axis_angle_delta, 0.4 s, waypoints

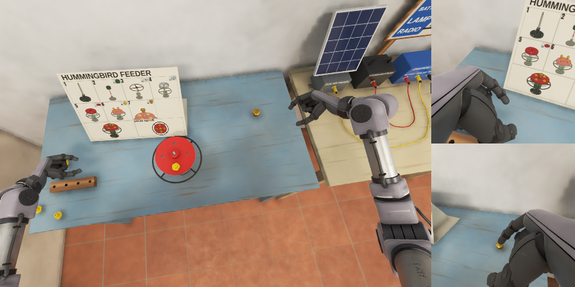R 521 -331 228, -9 62 -78, 99 0 -11, 32, tips 15 14 125, 23 78 126, 5 44 74, -11 40 66, -27 38 59. L 487 464 120, 20 -61 -76, -88 -45 13, 20, tips 15 -22 124, 23 -71 126, 5 -43 74, -11 -40 66, -27 -37 59. Base. Camera 215 -8 855, 36 -5 -93, -15 -99 0

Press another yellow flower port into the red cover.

right position: 0.0 0.0 0.0; thumb: 0.0 -0.1 0.0; index: 0.0 0.0 0.0; middle: 0.0 0.0 0.0; ring: 0.0 0.1 0.0; little: 0.0 0.0 0.0
left position: 2.5 13.9 -4.5; rotation: -0.01 0.03 1.00 24.6; thumb: 0.0 0.0 0.0; index: 0.0 0.0 0.0; middle: 0.0 0.0 -0.1; ring: 0.0 0.0 0.0; little: 0.0 -0.1 0.0
base: 0.0 0.0 0.0
